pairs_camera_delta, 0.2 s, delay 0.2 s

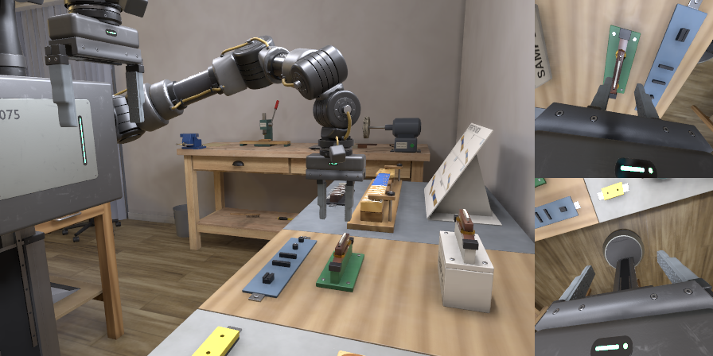R -223 -86 512, 3 98 19, -38 18 -91, 110. L 138 73 755, 3 98 18, -93 -4 36, 40. Base. Camera 339, -3 -98 -19

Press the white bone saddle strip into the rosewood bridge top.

R: position x=+0 y=+0 z=+1 | L: position x=-50 y=-31 z=+14 rotation rx=+0.0 ry=+0.0 rz=+0.2 | base forward=+0 left=+0 turn_left=+0.0
